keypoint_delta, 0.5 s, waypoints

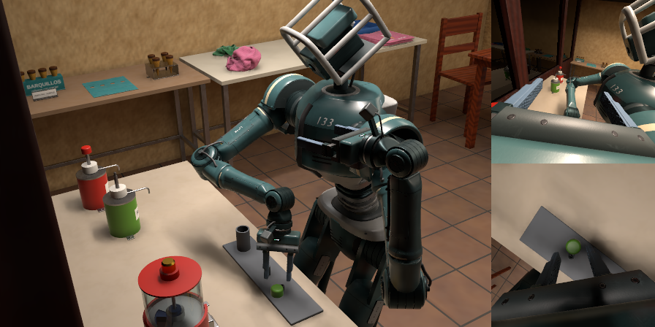R 41 887 1111, -6 96 -27, -98 -1 21, 49. L 142 451 1027, -66 7 75, 75 8 66, 110. Base. Camera 1751, -2 44 90, 100 5 0

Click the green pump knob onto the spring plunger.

R498537492500501499500501499 B500500500
